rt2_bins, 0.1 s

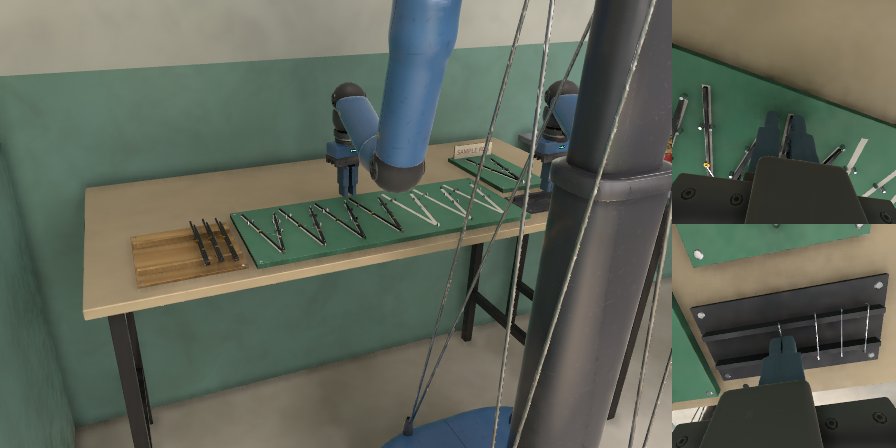R 326 -302 31, 0 -1 -100, 1 -100 1, 0. L 486 172 29, 0 0 -100, 17 -99 0, 13. Base. Camera -701 673 547, 84 -33 -43, -37 -93 0

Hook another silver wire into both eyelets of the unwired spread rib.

0 129 142 130 128 128 134 255 128 141 132 128 128 128 220 128 128 128
